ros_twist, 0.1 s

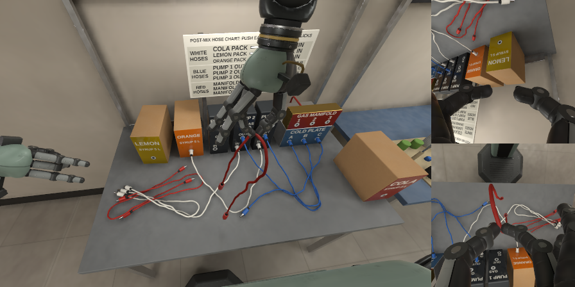R 375 -117 495, -22 12 -97, -9 99 15, 0, tips 0 -13 146, 23 77 145, 0 5 146, -23 83 143. L 492 389 333, 55 -39 -74, 58 82 0, 25, tips 0 22 129, 23 -101 130, 0 -21 130, -23 -101 131. Base. Camera 132 -6 740, 66 -9 -74, -13 -99 0

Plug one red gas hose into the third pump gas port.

right_twist: {linear: {x: -0.002, y: 0.006, z: 0.001}, angular: {x: 0.00, y: 0.00, z: 0.00}}
right_gripper: {position: 0.000}
right_thumb: {thumb_x: 0.000, thumb_y: 0.000, thumb_z: 0.000}
right_index: {index_x: 0.000, index_y: 0.000, index_z: 0.000}
right_middle: {middle_x: 0.000, middle_y: 0.000, middle_z: 0.000}
right_ring: {ring_x: 0.000, ring_y: 0.000, ring_z: 0.000}
left_twist: {linear: {x: -0.002, y: 0.005, z: -0.001}, angular: {x: 0.00, y: 0.00, z: 0.00}}
left_gripper: {position: 0.025}
left_thumb: {thumb_x: 0.000, thumb_y: 0.000, thumb_z: 0.000}
left_index: {index_x: 0.000, index_y: 0.000, index_z: 0.000}
left_middle: {middle_x: 0.000, middle_y: 0.000, middle_z: 0.000}
left_ring: {ring_x: 0.000, ring_y: 0.000, ring_z: 0.000}
cmd_vel: {linear: {x: -0.001, y: -0.287}, angular: {z: 0.00}}
